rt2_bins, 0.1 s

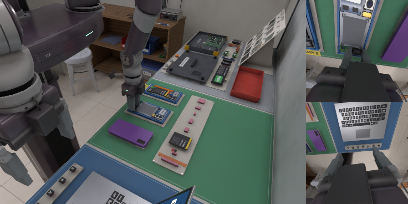R 299 -286 1066, 0 0 -100, 0 -100 0, 94. L 258 144 831, 0 0 -100, -10 -99 0, 30. Base. Camera 550 -417 1362, -27 73 -63, 93 37 2

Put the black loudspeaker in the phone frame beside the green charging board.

0 128 128 128 128 128 128 0 128 128 131 128 128 128 173 128 128 128
